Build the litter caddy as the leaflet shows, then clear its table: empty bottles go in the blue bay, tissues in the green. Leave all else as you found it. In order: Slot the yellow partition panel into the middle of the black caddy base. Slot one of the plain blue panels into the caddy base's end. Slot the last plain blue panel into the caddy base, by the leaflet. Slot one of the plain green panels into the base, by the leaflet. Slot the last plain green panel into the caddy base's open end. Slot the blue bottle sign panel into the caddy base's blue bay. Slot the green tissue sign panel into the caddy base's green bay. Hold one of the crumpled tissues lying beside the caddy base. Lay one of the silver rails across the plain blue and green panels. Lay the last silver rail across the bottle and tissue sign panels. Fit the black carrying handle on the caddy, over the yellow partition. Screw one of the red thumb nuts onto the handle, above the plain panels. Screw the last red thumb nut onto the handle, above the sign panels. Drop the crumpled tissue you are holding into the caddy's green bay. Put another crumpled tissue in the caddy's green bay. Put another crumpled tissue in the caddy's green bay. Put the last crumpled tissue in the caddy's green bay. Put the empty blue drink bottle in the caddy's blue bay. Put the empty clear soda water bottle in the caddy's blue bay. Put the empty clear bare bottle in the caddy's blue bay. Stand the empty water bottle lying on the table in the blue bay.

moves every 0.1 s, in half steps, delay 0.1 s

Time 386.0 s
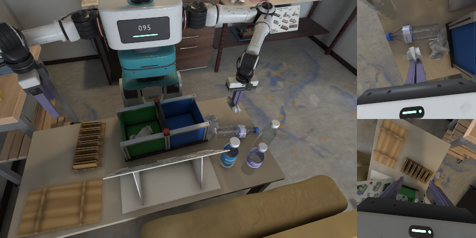C552 R390635373500600500452500588089e339601417 L573682418500600499401500488002e602602486

L407450480501516502500
L403458480501518502500
L400462478501518502500
Re499500498 L400466478501518502500e478456399
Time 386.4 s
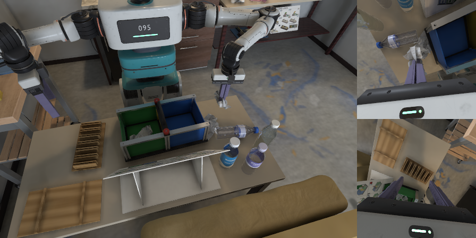C552 R390635373500600500452500588089e339601417 L553670414500600499400500500002e602601471

L400466478500518500500e468446396
Re496498502 L400464478500518500500
L400466478501518502500
L399464477499518503500
